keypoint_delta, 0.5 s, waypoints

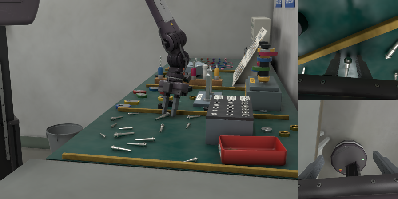R -489 307 808, 0 100 0, -99 0 -13, 110. L 71 391 1430, -18 96 -19, 73 0 -68, 34. Base. Camera 1311, 0 23 97, 100 1 0

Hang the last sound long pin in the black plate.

R501500500 L499497499477500524527500478 B500500500
